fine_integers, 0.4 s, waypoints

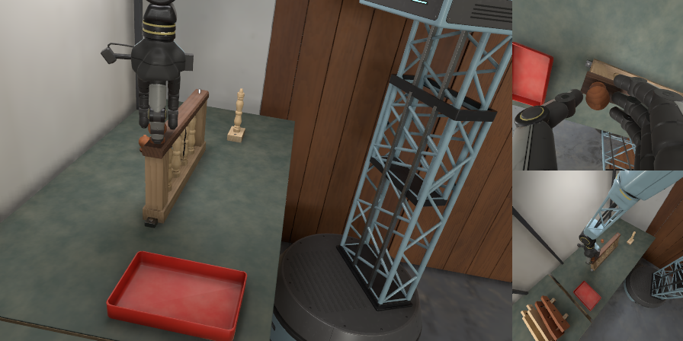R 737 187 234, 0 0 -100, -7 -100 0, 46, tips 0 -36 176, 30 33 178, 0 33 178, -30 33 178. Camera 772 954 571, -28 -83 -49, -96 25 13
73669,18696,23402,-31355,1171,-62,4605,0,-3588,17609,3034,3302,17780,0,3348,17816,-3035,3276,17761

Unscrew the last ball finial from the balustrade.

73711,18680,23464,-29049,11834,-65,3929,0,-3087,17609,3034,2902,17780,0,2948,17816,-3034,2976,17762
